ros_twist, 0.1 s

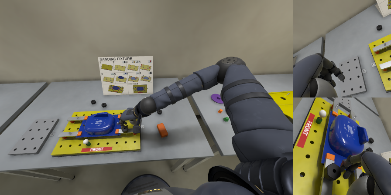R 418 9 88, 0 0 -100, 50 87 0, 43, tips 15 20 124, 24 81 126, 6 74 125, -10 41 65, -22 40 58. L 361 470 302, 0 0 -100, -100 -9 0, 20, tips 15 -23 124, 15 -71 125, 6 -43 74, -10 -40 66, -21 -39 60. Base. Head -14 46. Camera 129 -18 600, 67 -17 -72, -24 -97 0

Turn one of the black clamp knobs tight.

right_twist: {linear: {x: -0.038, y: -0.039, z: 0.000}, angular: {x: 0.00, y: 0.00, z: 0.00}}
right_gripper: {position: 0.039}
right_thumb: {thumb_x: 0.000, thumb_y: 0.000, thumb_z: 0.000}
right_index: {index_x: 0.000, index_y: -0.022, index_z: 0.001}
right_middle: {middle_x: 0.000, middle_y: 0.000, middle_z: 0.000}
right_ring: {ring_x: 0.000, ring_y: 0.000, ring_z: 0.015}
right_little: {little_x: 0.000, little_y: 0.000, little_z: 0.000}
left_twist: {linear: {x: 0.000, y: 0.000, z: 0.000}, angular: {x: 0.00, y: 0.00, z: 0.00}}
left_gripper: {position: 0.020}
left_thumb: {thumb_x: 0.000, thumb_y: 0.000, thumb_z: 0.000}
left_index: {index_x: 0.000, index_y: 0.000, index_z: 0.000}
left_middle: {middle_x: 0.000, middle_y: 0.000, middle_z: 0.000}
left_ring: {ring_x: 0.000, ring_y: 0.000, ring_z: 0.000}
left_little: {little_x: 0.000, little_y: 0.000, little_z: 0.000}
cmd_vel: {linear: {x: 0.000, y: 0.000}, angular: {z: 0.00}}
head: {pan: 0.00, tilt: 0.00}
